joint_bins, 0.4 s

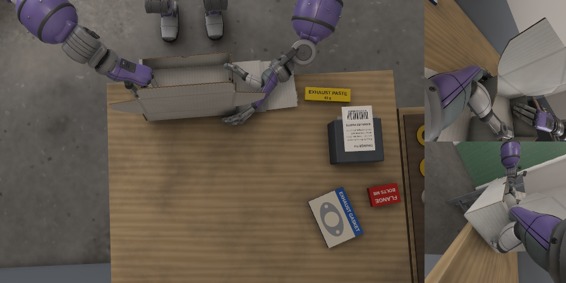R joints 56 49 -50 109 67 -37 -63, 509 -100 833, 59 10 -80, -3 99 10, 3, tips 14 39 123, 21 57 123, 4 59 124, -12 60 121. L joints 42 42 -33 86 130 -37 6, 512 110 864, -8 -99 -6, -97 7 23, 96, tips 19 22 116, 21 -115 118, 4 -116 120, -13 -116 116. Torso joints 421. Base. Camera 759 74 2057, -10 0 -99, 4 100 -1

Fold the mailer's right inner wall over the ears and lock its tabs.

131 125 127 122 130 127 126 0 128 128 128 128 128 128 128 128 128 128 128 128 135 131 124 127 125 129 139 255 129 128 128 128 128 128 128 128 128 128 128 128 128 128 128 128
